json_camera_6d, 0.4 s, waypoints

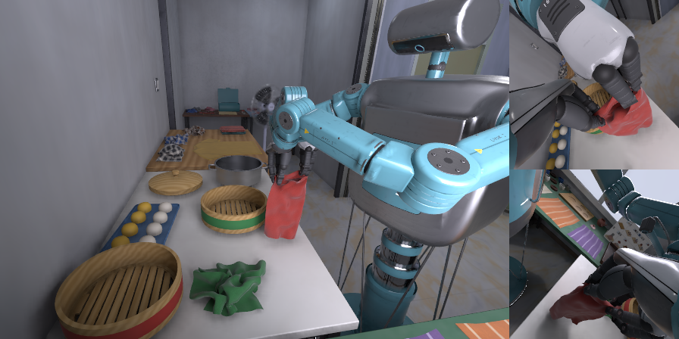R 145 5 716, -3 93 36, 19 36 -91, 0, tips 15 38 125, 22 49 125, 4 48 125. L 65 26 708, -3 93 35, 32 35 -88, 0, tips 16 -36 126, 22 -50 126, 6 -49 125. Base. Camera 1274, 3 -93 -36
{"right": {"position": [0.145, 0.005, 0.716], "rotation": [0.982, -0.041, 0.186, 0.188, 0.362, -0.913], "gripper": 0.000, "thumb": [0.015, 0.038, 0.125], "index": [0.022, 0.049, 0.125], "middle": [0.004, 0.048, 0.125]}, "left": {"position": [0.065, 0.026, 0.708], "rotation": [0.946, -0.085, 0.314, 0.324, 0.345, -0.881], "gripper": 0.000, "thumb": [0.016, -0.036, 0.126], "index": [0.022, -0.050, 0.126], "middle": [0.006, -0.049, 0.125]}, "base": [0.000, 0.000, 0.000]}

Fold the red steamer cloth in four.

{"right": {"position": [0.154, 0.038, 0.703], "rotation": [0.982, -0.041, 0.185, 0.187, 0.362, -0.913], "gripper": 0.000, "thumb": [0.019, 0.069, 0.111], "index": [0.018, 0.029, 0.116], "middle": [0.005, 0.040, 0.120]}, "left": {"position": [0.074, 0.060, 0.695], "rotation": [0.946, -0.085, 0.313, 0.323, 0.346, -0.881], "gripper": 0.001, "thumb": [0.018, -0.068, 0.112], "index": [0.018, -0.030, 0.116], "middle": [0.005, -0.039, 0.120]}, "base": [0.000, 0.000, 0.000]}
